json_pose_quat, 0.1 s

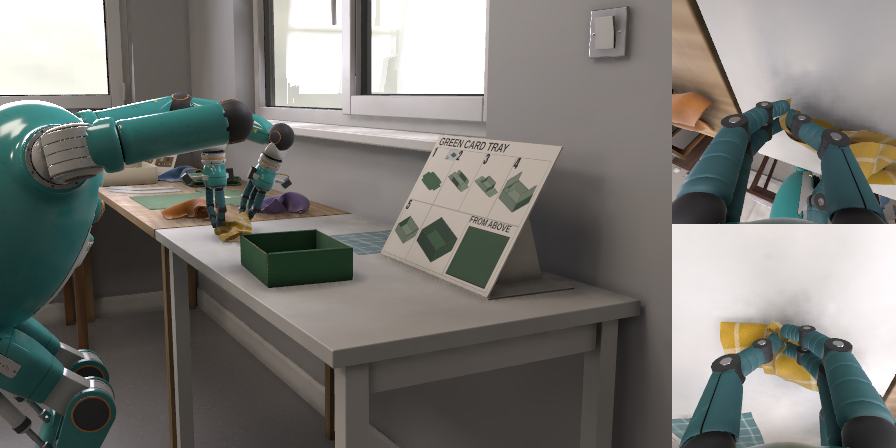R 461 81 41, 6 0 -100, -1 100 0, 0, tips 0 -9 145, 12 5 145, -12 4 146. L 561 184 37, -33 29 -90, 0 -95 -31, 0, tips 0 6 146, 12 -2 146, -12 -4 148. Base. Camera 26 -1835 365, 36 92 -17, 93 -37 -1
{"right": {"position": [0.461, 0.081, 0.041], "rotation": [0.028, -0.003, 1.000, 0.002], "gripper": 0.000, "thumb": [0.000, -0.009, 0.145], "index": [0.012, 0.005, 0.145], "middle": [-0.012, 0.004, 0.146]}, "left": {"position": [0.561, 0.184, 0.037], "rotation": [0.155, -0.973, -0.026, 0.167], "gripper": 0.000, "thumb": [0.000, 0.006, 0.146], "index": [0.012, -0.002, 0.146], "middle": [-0.012, -0.004, 0.148]}, "base": [0.000, 0.000, 0.000]}

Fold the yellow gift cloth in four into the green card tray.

{"right": {"position": [0.461, 0.081, 0.043], "gripper": 0.033, "thumb": [0.000, -0.027, 0.146], "index": [0.012, 0.026, 0.147], "middle": [-0.012, 0.026, 0.147]}, "left": {"thumb": [0.000, -0.008, 0.140], "index": [0.012, 0.006, 0.142], "middle": [-0.012, 0.008, 0.143]}}
